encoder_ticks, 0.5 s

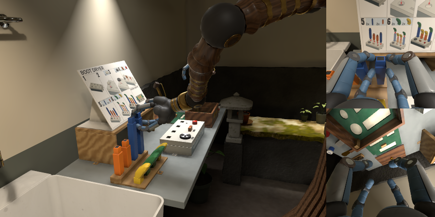R joints 71 94 -120 118 40 -56 60, 680 -458 268, 51 -18 -84, 85 21 48, 70, tips 0 -45 178, 45 0 179, 0 44 179, -45 0 179. L joints 37 78 -132 101 -16 -62 -104, 816 149 200, 91 -9 -40, 21 -73 65, 50, tips 0 34 179, 35 0 179, 0 -36 180, -35 1 180. Torso joints 542. Base. Camera 416 1149 555, 27 -92 -28, -96 -27 -3
2853,3112,688,3389,2506,1416,2729,70,0,-45,178,45,0,179,0,44,179,-45,0,179,2470,2931,547,3193,1868,1344,865,50,0,34,179,35,0,179,0,-36,180,-35,1,180,542,0,0,2048

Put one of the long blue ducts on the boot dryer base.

2853,3112,688,3389,2506,1416,2729,70,0,-45,178,45,0,179,0,45,179,-45,0,179,2470,2931,547,3193,1868,1344,865,38,0,25,176,25,0,176,0,-28,176,-27,0,176,542,0,0,2048
